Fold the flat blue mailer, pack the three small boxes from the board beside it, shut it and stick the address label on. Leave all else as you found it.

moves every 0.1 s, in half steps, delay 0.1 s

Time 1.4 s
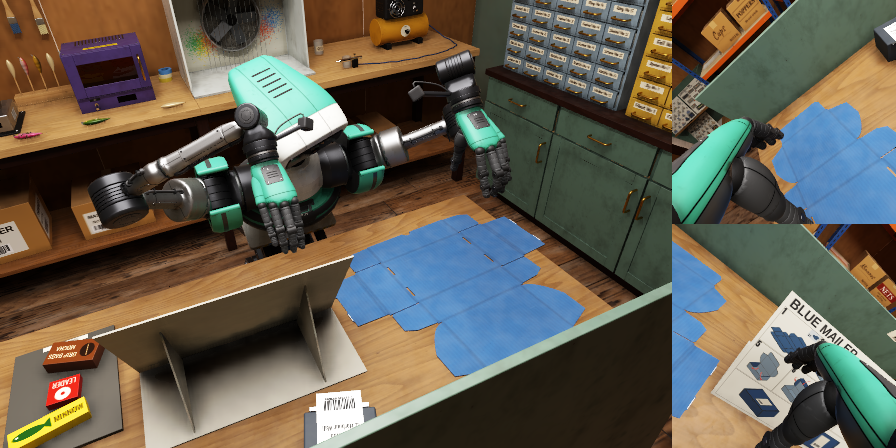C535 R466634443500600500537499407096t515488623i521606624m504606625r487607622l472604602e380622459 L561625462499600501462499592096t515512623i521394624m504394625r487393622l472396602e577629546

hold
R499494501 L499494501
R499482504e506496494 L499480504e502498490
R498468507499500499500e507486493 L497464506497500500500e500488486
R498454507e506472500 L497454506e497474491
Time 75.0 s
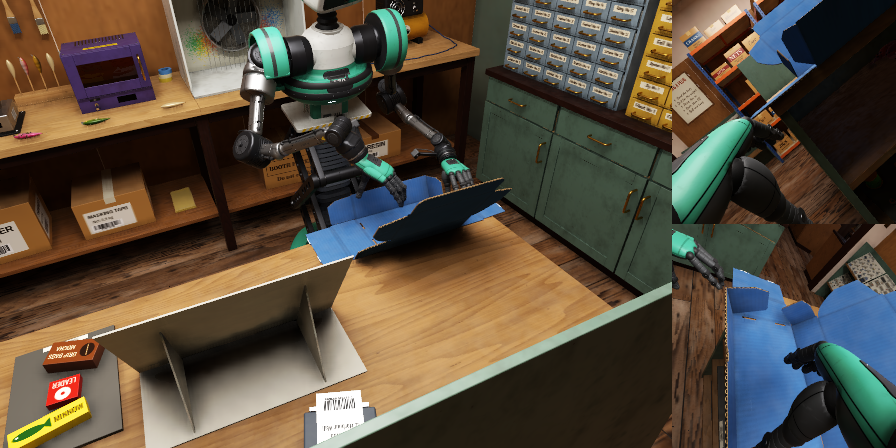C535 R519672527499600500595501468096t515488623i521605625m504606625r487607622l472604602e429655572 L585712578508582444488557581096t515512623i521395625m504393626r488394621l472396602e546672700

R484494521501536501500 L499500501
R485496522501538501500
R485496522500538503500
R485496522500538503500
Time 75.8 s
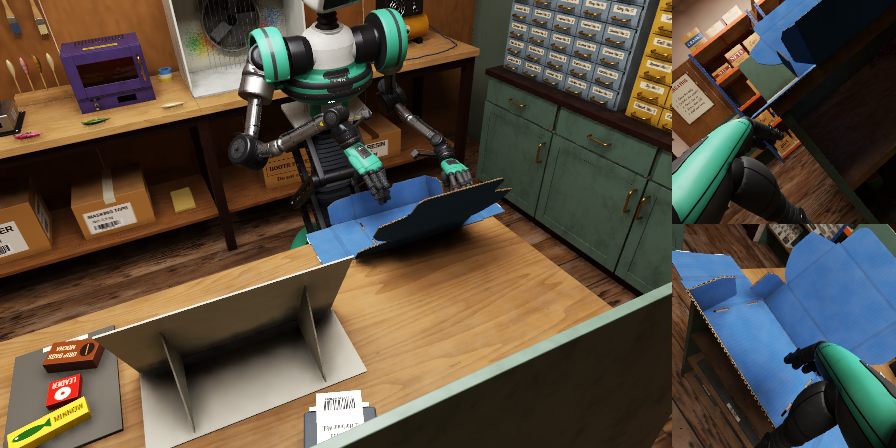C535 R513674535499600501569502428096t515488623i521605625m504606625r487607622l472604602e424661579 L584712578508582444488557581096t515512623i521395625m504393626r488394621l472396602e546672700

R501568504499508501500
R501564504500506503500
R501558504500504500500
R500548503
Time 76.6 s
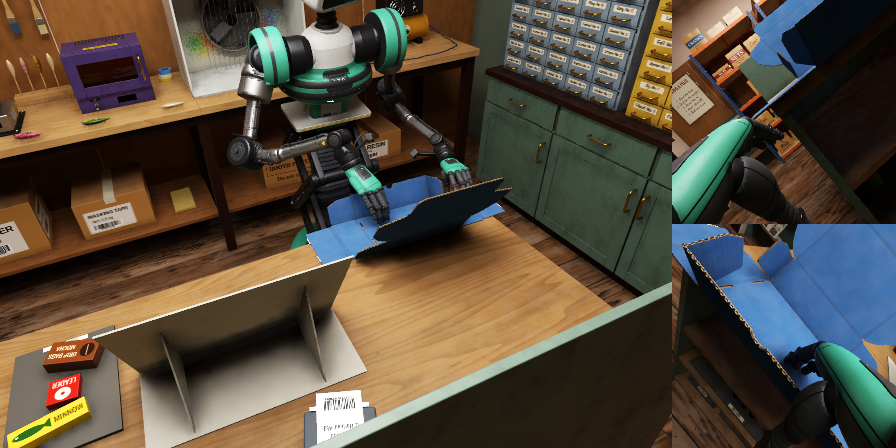C535 R514689536501600497565497424096t515491624i521603625m504604623r487604622l472603603e422665586 L584712579508582444488557581096t515512623i521395625m504393626r488394621l472396602e546672700

R502528493t500508502i500492501m500493502r500494500l500496503
R501528496t500520504i500487502m500490503
R501528496t500524503i499485501m500491502r500494500l500495503
R501530496t501530501i499481502m500489502r500494500l500495502
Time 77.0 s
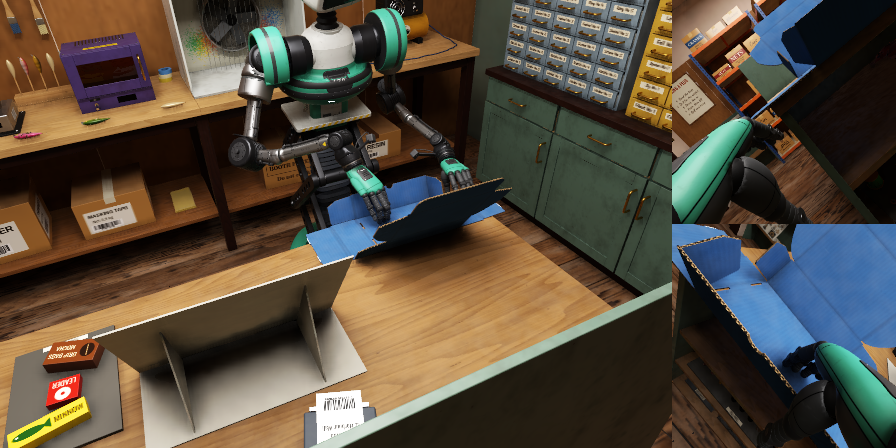C535 R515689534502600497565496424080t515503627i521598626m504598624r487599622l472598606e422665585 L584712579508582444488557581096t515512623i521395625m504393626r488394621l472396602e546672700

R500530497t501530497i499478501m500489501
R499530499
R499532499t501520492i500462494m500477499r500494500l500496502
R499532499t501511492i500468495m500476498r500489500l500491502
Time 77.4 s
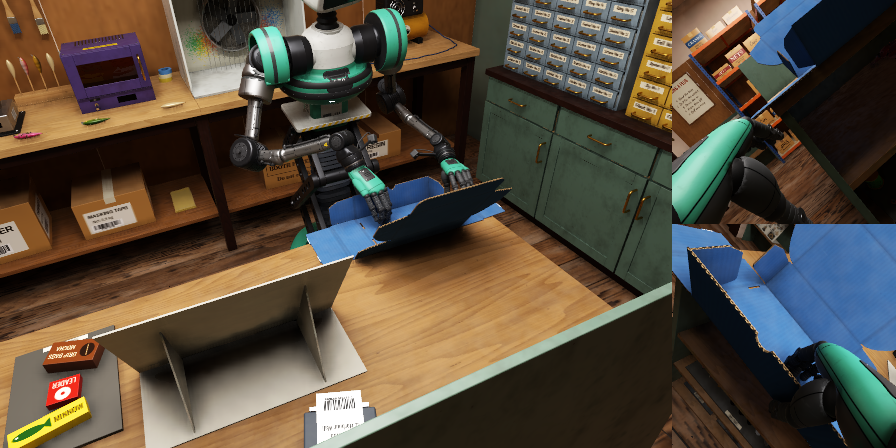C535 R517688533503600497565495424040t516533625i521590626m504586625r487592622l472593608e424665584 L584712579508582444488557581096t515512623i521395625m504393626r488394621l472396602e546672700

R499532499t500507494i500474498m500485499r500488500l500491502
R497534500t500501497i500482498m500498500r500494500l500496500
R497532500t499494500i500489499m500504501r500495500l500497500
R497534497t498483502i500499500m500511502r500501500l501500500
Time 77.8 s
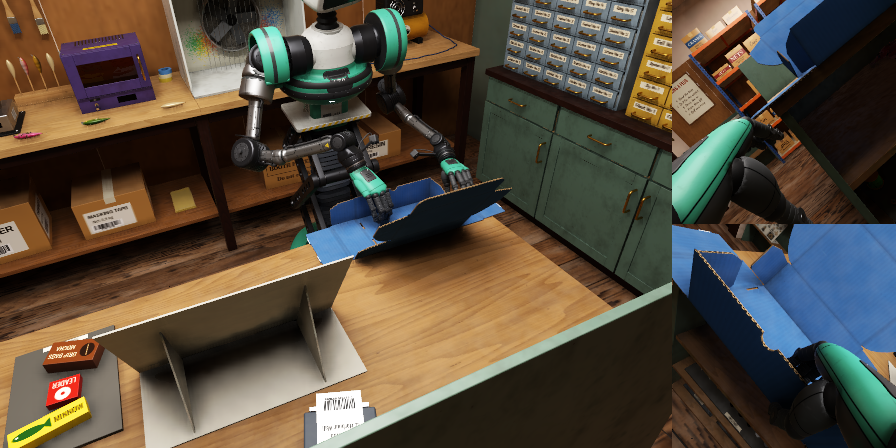C535 R518688532503600497565496424034t517528623i521582625m504572624r487581622l472584609e425665584 L584712579508582444488557581096t515512623i521395625m504393626r488394621l472396602e546672700

R497532497t498487501i500496500m500506501r500497500l500496500
R499532499t499489501i500498501m500508501r500499500l500498500
R499532496t500499500i500495501m500504501r500496500l500496500
R499534496t501506500i500498501m500501501r500496500
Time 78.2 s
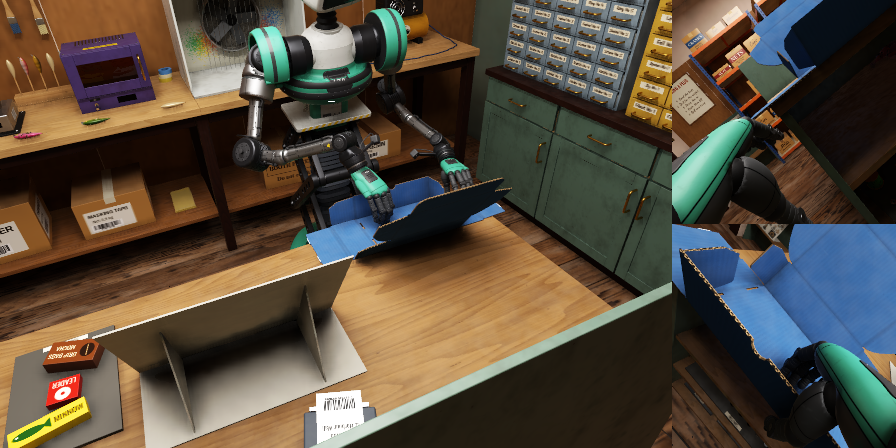C535 R518688531502600498565497424049t515514624i521578624m504577624r487579622l472581609e427664583 L584712579508582444488557581096t515512623i521395625m504393626r488394621l472396602e546672700

R499534496t501516498i500495500m500497500r500494500l500494500
R500534497t502527494i500490499m500494499
R500534497t503535489i499484498m500491499
R500532497t503532490i499486499m500493499
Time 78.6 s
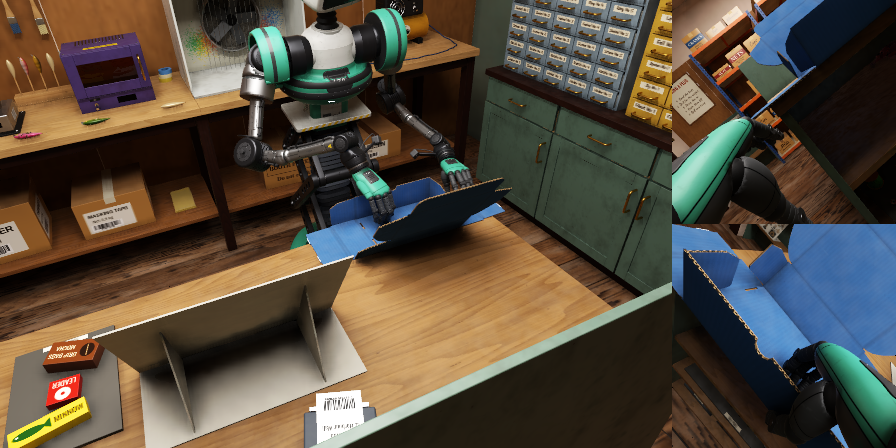C535 R519688530502600498565497424036t515522624i521575624m504570623r487573622l472575609e428664583 L584712579508582444488557581096t515512623i521395625m504393626r488394621l472396602e546672700

Rm500495499r500497500l500497500
Rt502523493i500489499m500499500
Rt501516496i500492500m500502501
Rt501511498i500495500m500504502
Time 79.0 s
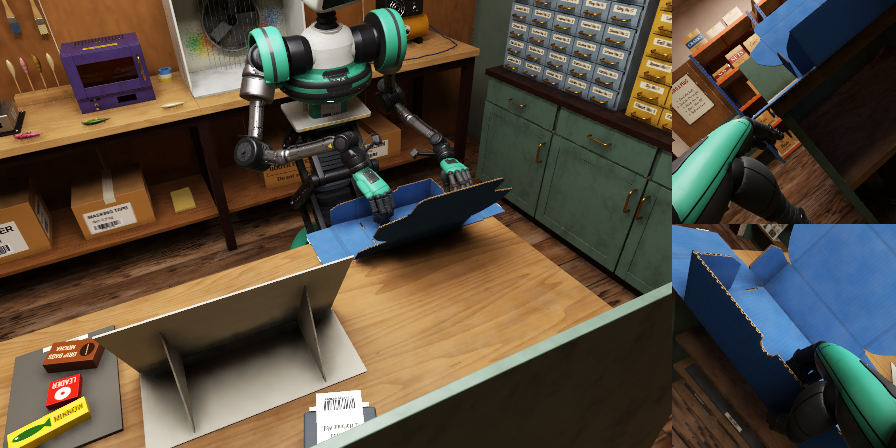C535 R519688530502600498565497424034t515522624i520575624m504566623r487570622l472573609e428664583 L584712579508582443489557581096t515512623i521395625m504393626r488394621l472396602e546672700

R497534497t501508499i500497501m500504502
Rt501506499i501499501m500503501 L503502494
Rt500505499i501501501m500504501
Rt500504499 L503502494
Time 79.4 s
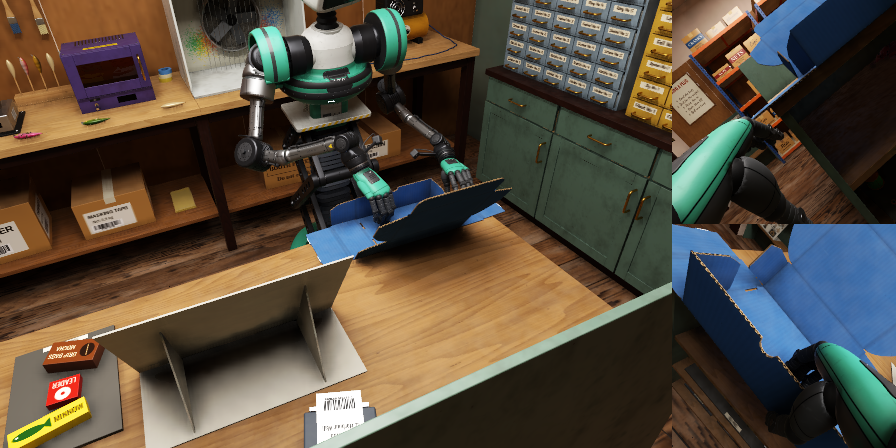C535 R519688530502600498565498424037t515519624i521574624m504568624r487570622l472573609e428664582 L584712579508582443488557581096t515512623i521395625m504393626r488394621l472396602e546672700

Rt500504500i500502501m500504501
Rt500506499i500501501
Rt500510499i500499501m500503501
Rt500512498m500502501
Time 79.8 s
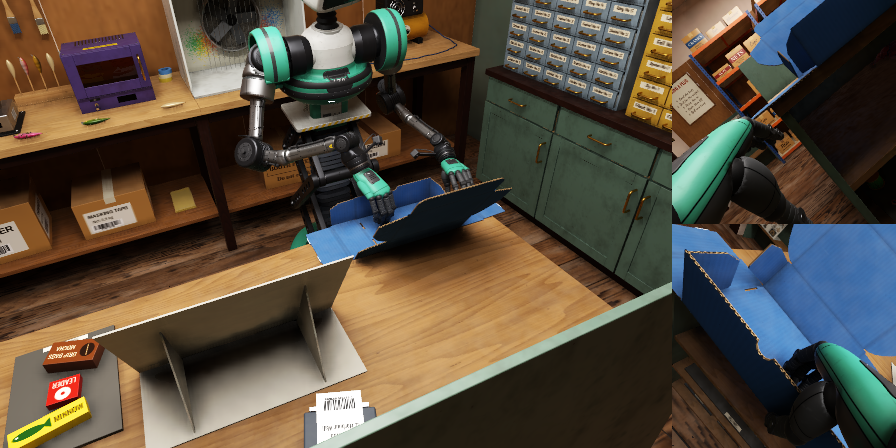C535 R519688530502600499565498424038t515518624i521574624m504569624r487570622l472573609e428664582 L585712578508582444488557581096t515512623i521395625m504393626r488394621l472396602e546672700

Rt500513498i500498501
Rt500512498
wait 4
L510504470501496501500e505510476
Rt500511498i500499501 L518506447500492500500e509520455
L516504454500494500500e508516462
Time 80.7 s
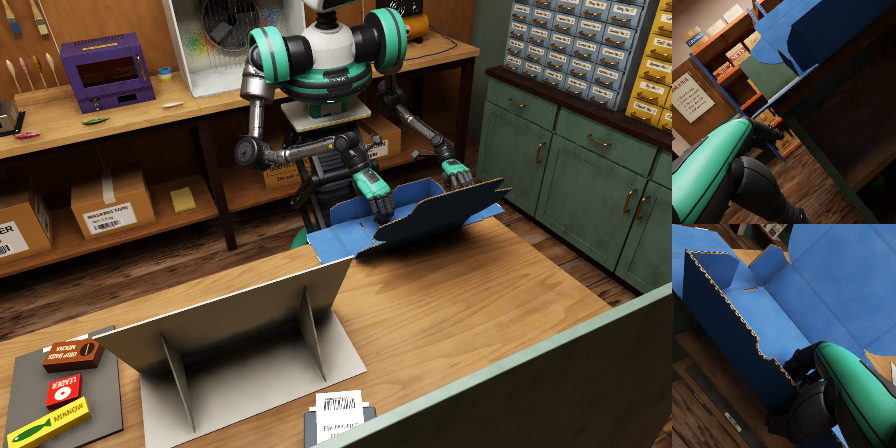C535 R519688530502600498565498424037t515519624i521574624m504569624r487570622l472573609e428664582 L586712573509582444486557581096t515512623i521395625m504393626r488394621l472396602e548674695

hold
hold
hold
hold
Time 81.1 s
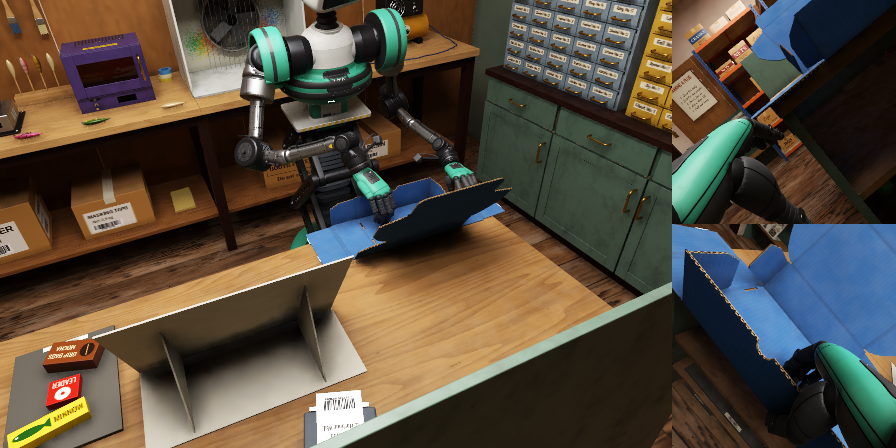C535 R519688530502600498565498424038t516519624i521574624m504569624r487570622l472573609e428664582 L587712571510582444485557581096t515512623i521395625m504393626r488394621l472396602e548675694

L501480496e497498503
L501458496500498500500e496498504
L501446496e497498506
L503446494500500500500m500500499e507498504
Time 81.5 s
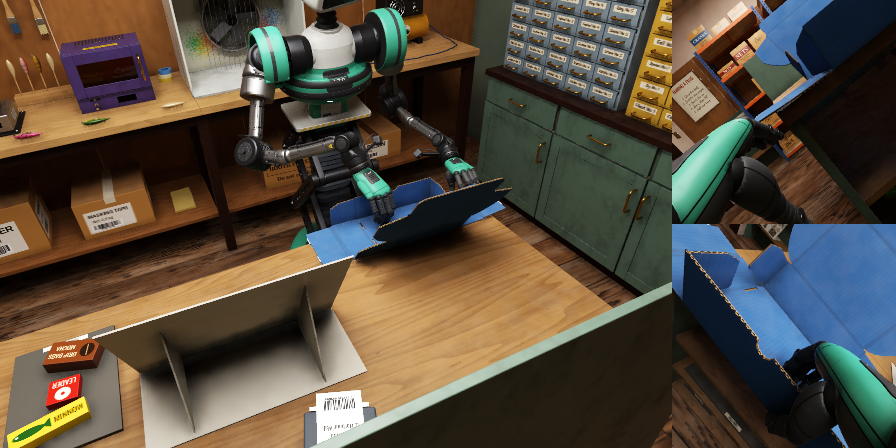C535 R519688530502600498565498424038t516519624i521574624m504569624r487570622l472573609e428664582 L587705571511582444485557581096t515512623i521395625m504394626r488394621l472396602e547675694

L507444487500510500500e538494502
L512446478497520500500
L513448471497526500500
L512450469497528500500
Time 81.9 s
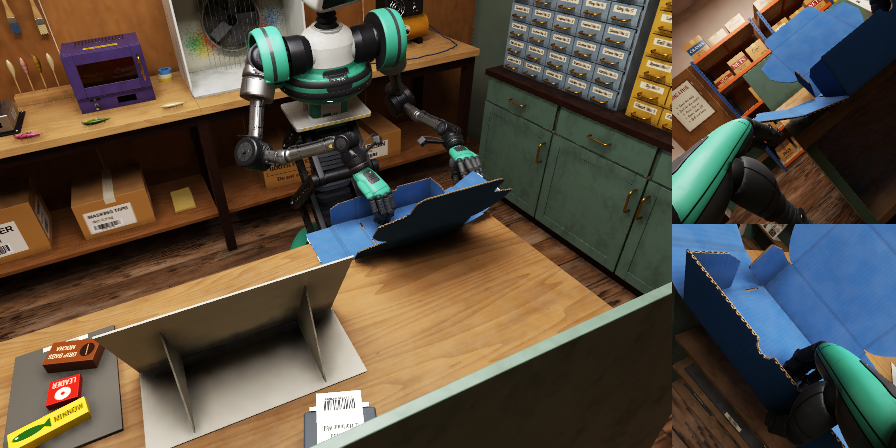C535 R519688530502600498565497424038t516520624i520575624m504570624r487570622l472573609e428664582 L588694569504581442494559581096t515512623i521395625m505395625r488394621l472396602e560672695

L506452469496534501500m499498500e602466485
Rt500512498i500497501m500501501 L499456470496538501500m499498500e592466478
L496458470496540501500m500498500e574472467
L492460469499540501500e555482456
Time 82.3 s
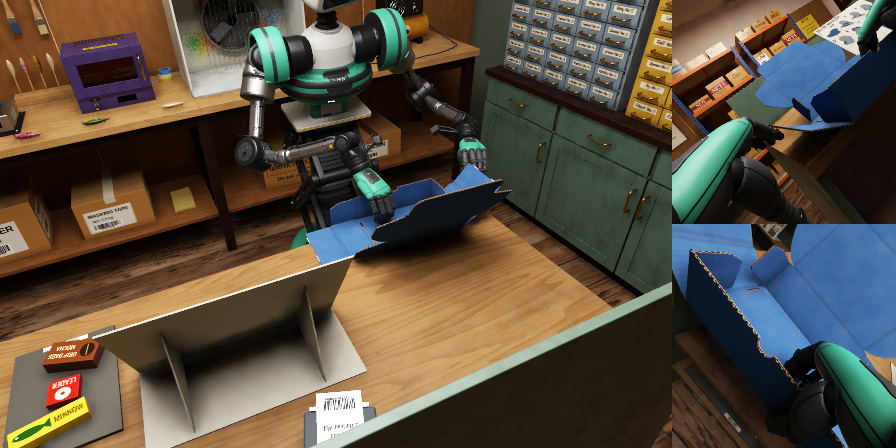C535 R520688530502600498565497424037t516520624i520575624m504570624r487570622l472573609e428664582 L588685564491579440512561579096t515512623i521395625m503394625r488394621l472396602e575667692

L491462467499540501500
L486464466501542501500
L485468462504540499500i501497499m500501500
Rt500510499 L484472457507540496500i501496499
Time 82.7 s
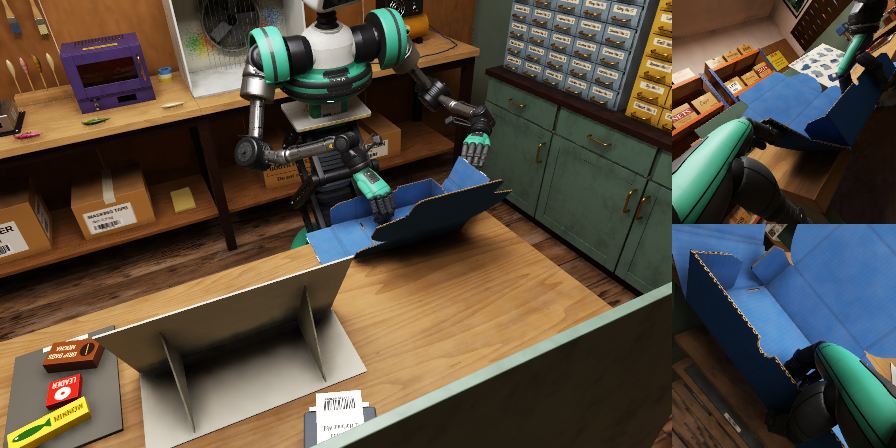C535 R520688530502600498565497424037t516520624i520575624m504570624r487570622l472573609e428664582 L585676557472579446537561571096t515512623i521397625m504393625r488394621l472396602e587663677

L482476456509538494500i501495498
L480478456510538493500
Rt499509499i501498501 L477482459511538492500
Rt499508499i501499501m500502501 L475484457511536492500i500497499
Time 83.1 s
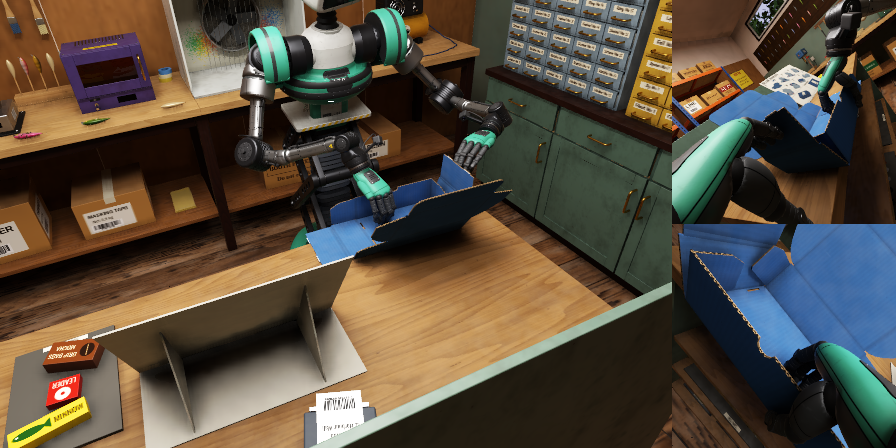C535 R520688530502600498565497424037t516520624i520575624m504570624r487570622l472573609e428664582 L581671550464584459556555562096t515512623i521394624m504393625r488394621l472396602e592660664

Rt499507499 L482490456507530493500
Rt499506499i500500501 L489498457504526496500
Rt499505499 L489502460504526496500
L485502462504528493500i499500500
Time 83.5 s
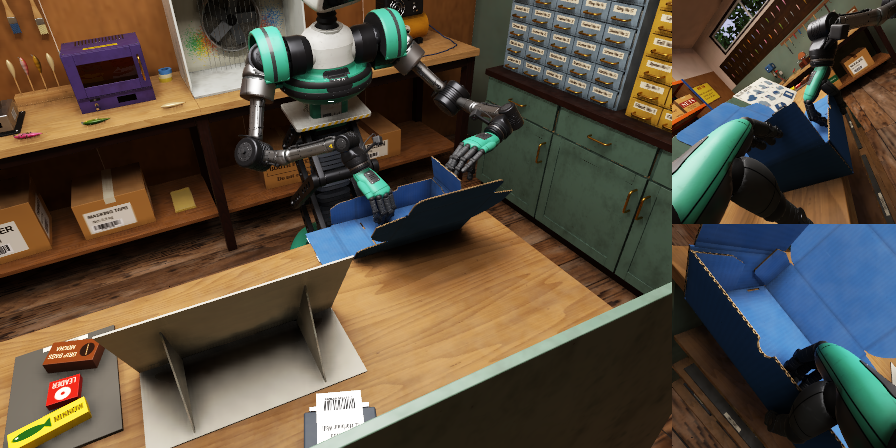C535 R520688530502600498565497424038t516520625i520575624m504570624r487570622l472573609e428664582 L577670543460587471570550551096t515512623i521392623m504393625r488394621l472396602e593654646

L481504463507532487500i500501500
Rt499507499i501499501 L478508466509532483500
Rt499508499 L481514471512524475500
Rt499509499 L486520480513514471500m500499500
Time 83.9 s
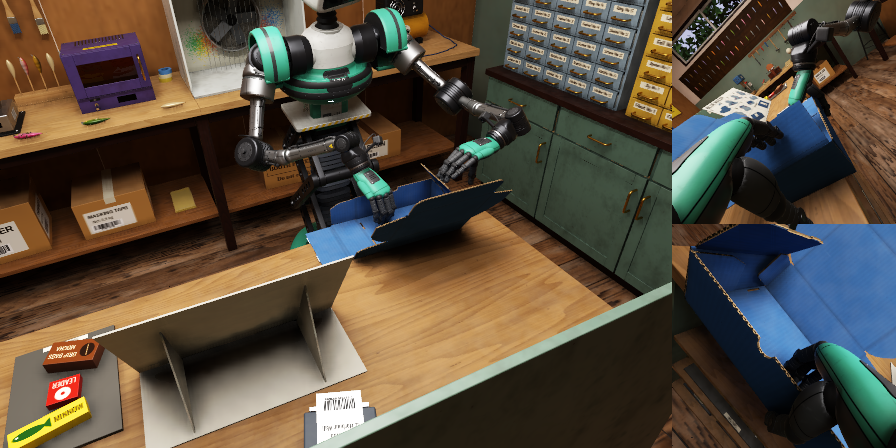C535 R520688530502600498565497424038t516520624i520575624m504570624r487570622l472573609e428664582 L573670537462591484584541535096t515512623i521394624m504395625r488394621l472396602e590646629

L492518489509506478500i500501501
hold
Rt499507499 L503508494501498496500
Rt499506499 Lm500502501
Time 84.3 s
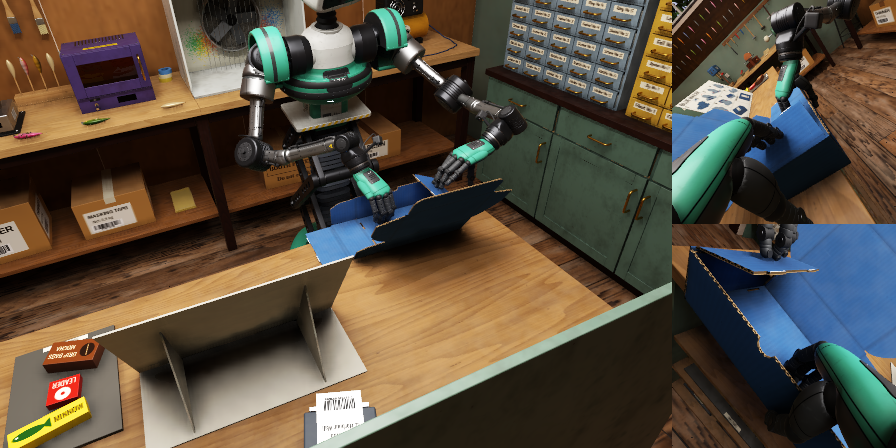C535 R519688530502600498565497424038t516520625i520575624m504570624r487570622l472573609e428664582 L572671536473596490590529533096t515512623i521394624m504392625r488394621l472396602e589642624

Ri500499501
Rt499505499i500500501 L501510496m500503501
R496534504 L500510500m500504501 B502501499
R493532510507498507500 L498508507 B505502497
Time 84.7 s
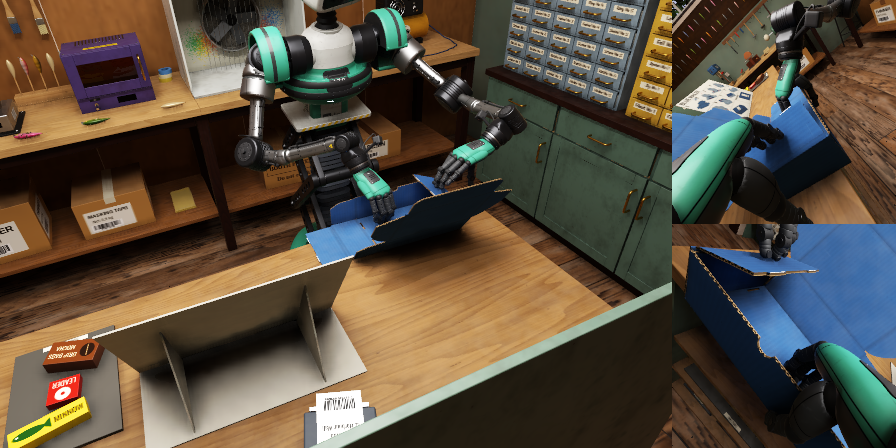C535 R519688530502600498565497424038t516520624i520575624m504570624r487570622l472573609e428664582 L572672536474596489590528533096t515512623i521395624m504392625r488394621l472396602e589643625

R491532514507496507500t499507499i501499501 L497508514503498500500 B508504495
R490532518t499508499i501498501 L497510520503496500500m500504501 B510505494
R490532521506496509500t499509499m500501501 L497510523 B511506493
R490532521 L497508523501496499500 B511506493
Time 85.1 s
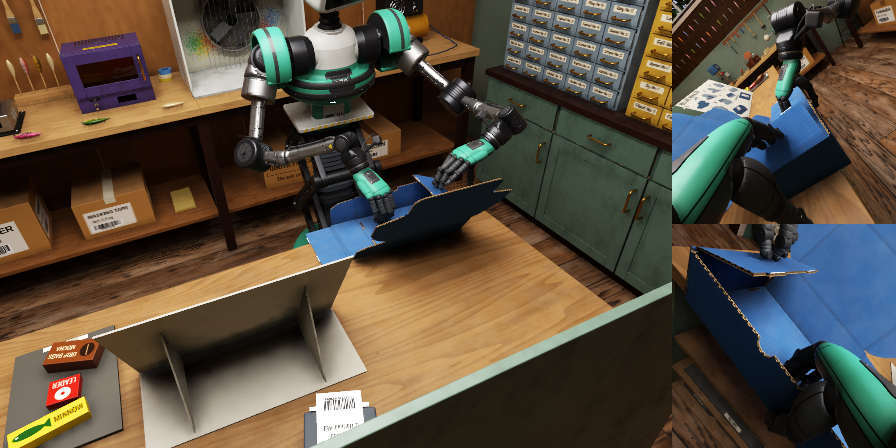C535 R519688530502600498565497424038t516520624i521575624m504570624r487570622l472573609e428665582 L572672536473596490590529533096t515512623i521395624m504392625r488394621l472396602e592645625

R488532520508496509500t499508499 L494508520m500505502 B511506494
R491532517t499506499 L497508517 B509505495
R494532511t499505499i500499501m500502501 L500508508503498500500 B506503496
Rt499505499i500500501 L500508503
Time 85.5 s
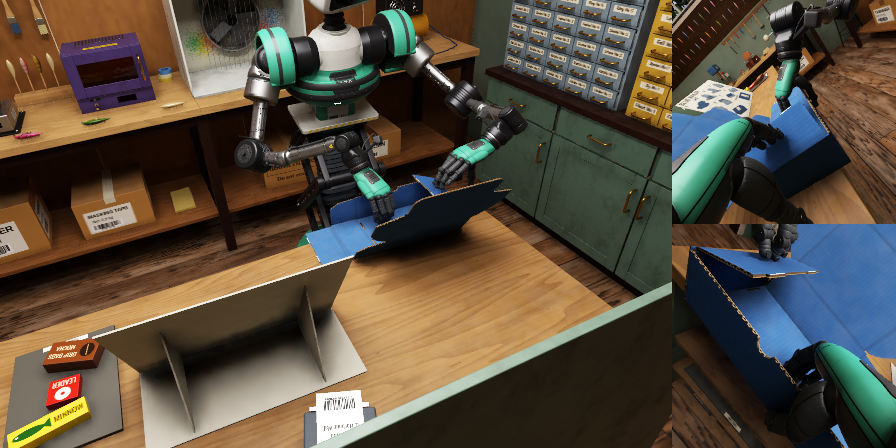C535 R520688530502600498565498424038t516519625i520574624m504570624r487570622l472573609e428665581 L572672536473596490590529533096t515512623i521395624m505392626r488394621l472396602e598648625

Rt499504499i500501501
Lm499505501
Rt499505499
Rt499508499i500499501m500501501 Lm500504500
Rt499510499i500498501
hold
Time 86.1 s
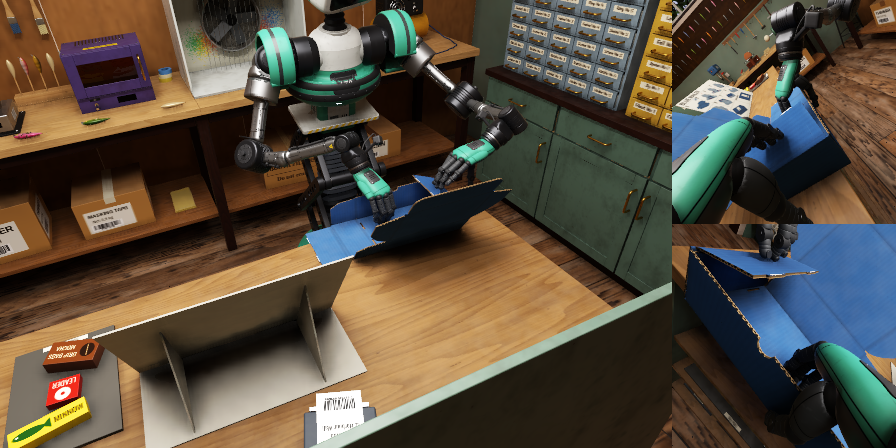C535 R519688530502600498565498424037t516520625i520575624m504570624r487570622l472572609e428665581 L572672536473596490590529533096t515512623i521395624m504394625r488394621l472396602e598648625

Rt499511499i501497501m500500501r500499500l500499500
Rt499509499
Rt499507499i501498501m500501501
Rt499505499i500499501 L501504496500500500500
R496516501t499503499i500501501m500503501r500502500l500501500
R496486504t499497500i501505501m500508501r500509500l500508501 L501504496
R496448507t499490500i501508501m500512501r500513500l501512500
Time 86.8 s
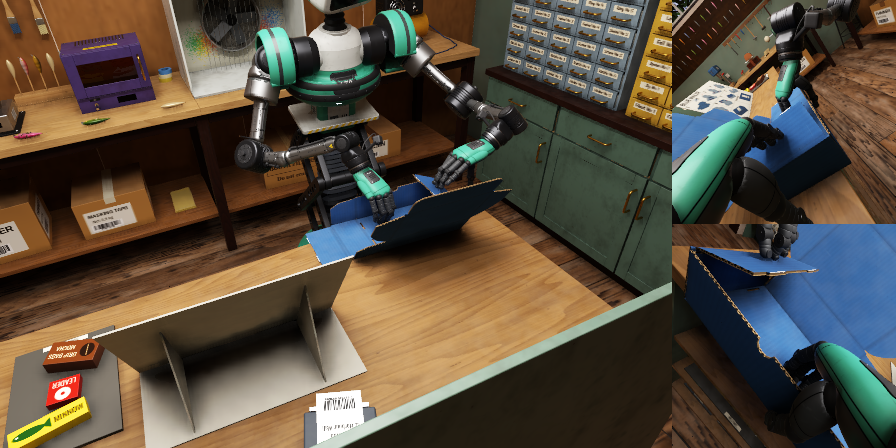C535 R519688530501600499565498424038t516520625i520576625m504571625r487570622l472572609e428665581 L572672536473596489590529533096t515512623i521395624m504395625r488394621l472396602e598648625

R498406510t499493500i500504500m500509500r500508500l501509500
R500392511497500500500i500501500m500503500l500503499 Lm499502501
R501394507490504496500t500494500i500504500m500505500r500506500l500506499
R503400500485508490500t500489500i500510500m500510500r500512500l500510498 Lm499501501
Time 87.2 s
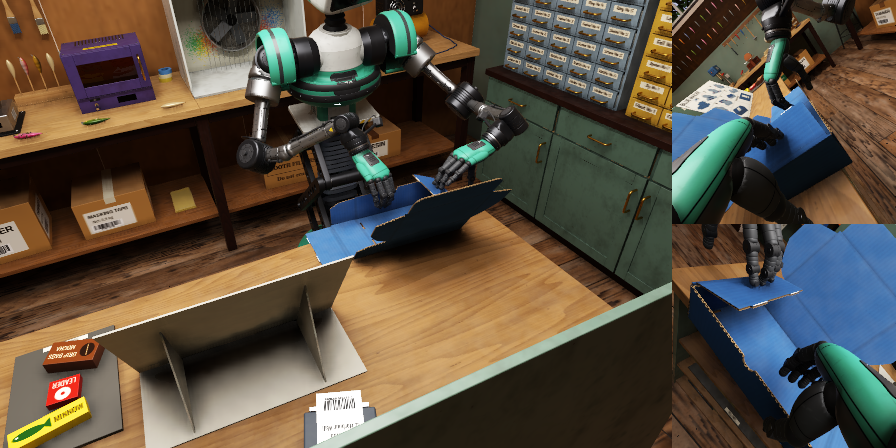C535 R519673532499600500565500424053t515514625i521581625m504582625r487580622l473583610e431662576 L572672536473596490590529533096t515512623i521395624m504395625r488394621l472396602e598648625

R504406496476512484500t500488500i500511500m500511500r500512500l500510498
R506410494472512483500
R506410494471514481500l500503499 Lm499500500
R506410492469514480500
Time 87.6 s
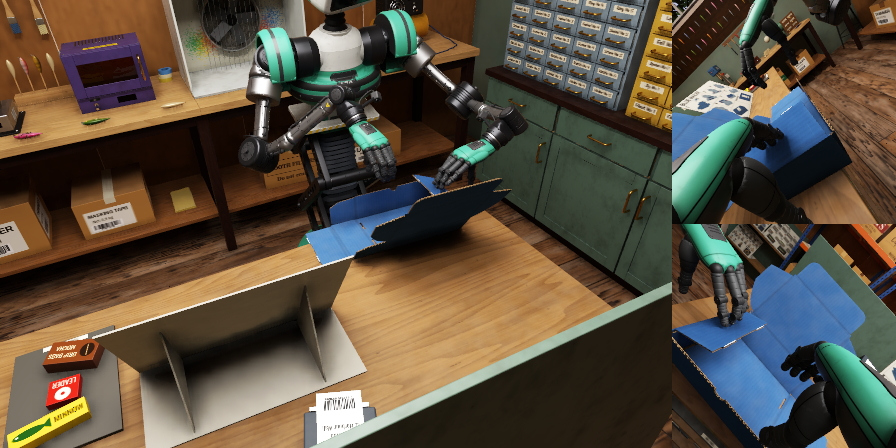C535 R520650531510598481557479420077t515501625i521593626m504593625r487593622l472594607e434659572 L572672536473596490590529533096t515512623i521395624m504395626r488394621l472396602e598648625

R506414492469514480500 Lm500499500
R515432469479512487500 Lm500499500
R529460435493510496500e539470468
R538482407504510501500e549462464
